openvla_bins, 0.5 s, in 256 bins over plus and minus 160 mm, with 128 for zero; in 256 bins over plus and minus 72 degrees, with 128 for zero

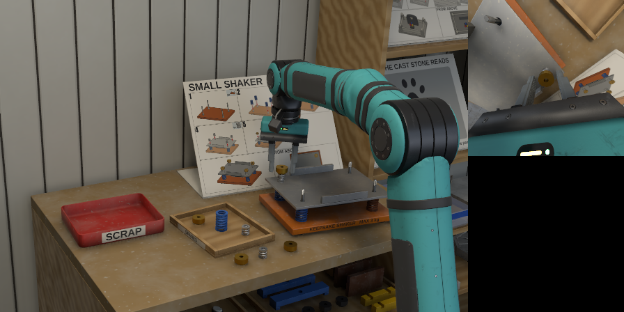R 117 27 1749, -4 93 36, -99 -8 10, 41. Camera 762, 3 -93 -36

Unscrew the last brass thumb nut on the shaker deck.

128 128 128 125 224 166 94
